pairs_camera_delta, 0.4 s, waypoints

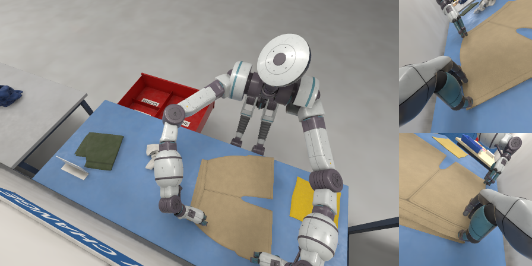R -22 477 1088, 1 54 84, 93 30 -20, 46, tips 22 25 153, 30 91 154, 6 92 154. L 326 645 977, 2 54 84, 97 19 -14, 46, tips 22 -25 153, 30 -91 154, 6 -92 154. Base. Camera 2011, -2 -54 -84

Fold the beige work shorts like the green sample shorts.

R: position x=+2 y=+8 z=+11 rotation rx=+0.0 ry=+0.3 rz=+0.1 grip=-1 thumb thumb_x=+0 thumb_y=+0 thumb_z=+0 index index_x=+0 index_y=-1 index_z=+0 middle middle_x=+0 middle_y=+0 middle_z=+0 | L: position x=+0 y=+8 z=+12 rotation rx=-0.1 ry=+0.0 rz=+0.0 grip=+1 thumb thumb_x=+0 thumb_y=+0 thumb_z=+0 index index_x=+0 index_y=+0 index_z=+0 middle middle_x=+0 middle_y=+0 middle_z=+0 | base forward=+0 left=+0 turn_left=+0.0
